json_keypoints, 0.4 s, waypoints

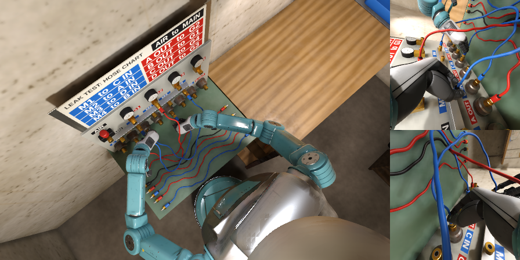R 549 -53 940, 67 -10 -73, 0 99 -14, 0, tips 17 38 125, 17 55 126, 7 44 70. L 562 118 1040, 56 10 -82, -16 99 2, 11, tips 15 -28 124, 15 -65 126, 7 -44 74. Base. Camera 236 106 2104, 19 -16 -97, -64 -77 0
{"right": {"points": [467.8, -41.1, 1028.0, 548.6, -63.0, 941.4, 548.6, -43.2, 938.7], "thumb": [16.6, 38.1, 124.6], "index": [17.1, 55.0, 125.7], "middle": [6.5, 44.0, 70.1]}, "left": {"points": [495.1, 105.8, 1138.8, 559.9, 133.3, 1040.4, 564.8, 102.8, 1040.0], "thumb": [15.1, -28.4, 124.1], "index": [14.9, -65.1, 125.8], "middle": [6.5, -43.6, 74.1]}, "base": [0.0, 0.0, 0.000]}

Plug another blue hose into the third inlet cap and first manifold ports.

{"right": {"points": [484.1, -46.1, 1031.1, 566.2, -68.6, 945.9, 566.3, -48.7, 943.1], "thumb": [19.7, 70.3, 108.4], "index": [23.1, 24.1, 108.7], "middle": [6.5, 44.0, 66.1]}, "left": {"points": [497.3, 105.8, 1137.8, 561.9, 133.3, 1039.2, 566.7, 102.7, 1038.8], "thumb": [15.0, -28.6, 124.1], "index": [14.8, -64.9, 125.8], "middle": [6.5, -43.7, 74.1]}, "base": [0.3, 0.0, 0.000]}
